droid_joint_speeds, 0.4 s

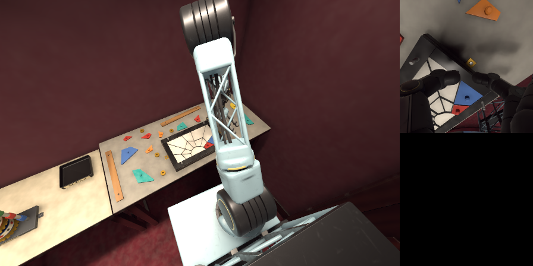R joints 0 38 -27 118 30 31 86, 588 -214 919, -1 -2 -100, -69 -72 2, 20, tips 0 -23 158, 30 125 157, 0 20 160, -30 121 160. Torso joints 561. Base. Head -24 52. Camera 9 173 1705, 57 -25 -79, -40 -92 0

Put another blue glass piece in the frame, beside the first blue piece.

[0.09, 0.34, -0.15, -0.66, 0.06, 0.42, 0.38, 0.87, 0.000, 0.000, 0.000, 0.000, 0.000, 0.000, 0.000, 0.000, 0.000, 0.000, 0.000, 0.000, 0.000, 0.000, 0.000, 0.000, 0.00, 0.00]
